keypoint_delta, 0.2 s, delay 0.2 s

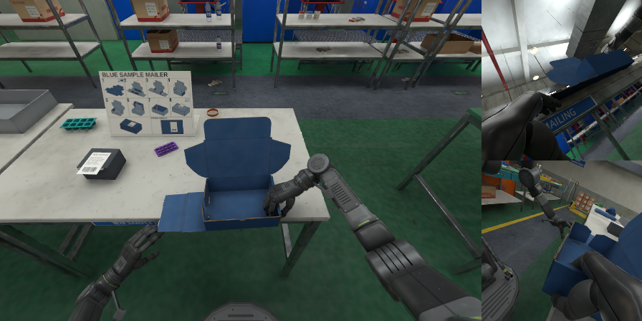R 121 627 338, -16 94 -29, -98 -20 -9, 8, tips 17 35 123, 21 57 125, 4 60 125, -12 58 121, -28 61 109. L -292 718 279, 58 43 70, -27 90 -33, 96, tips 15 11 123, 21 -105 125, 4 -105 125, -12 -105 121, -28 -104 103. Base. Head 0 46. Camera 1446, 0 72 69, 100 0 0

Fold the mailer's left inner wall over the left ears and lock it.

R500519503496492482512495484t499504499i500498500m500500500l501500500 L510447516499513478516522484t500499501i500502501m500501500r500502500l500502501 B500500500
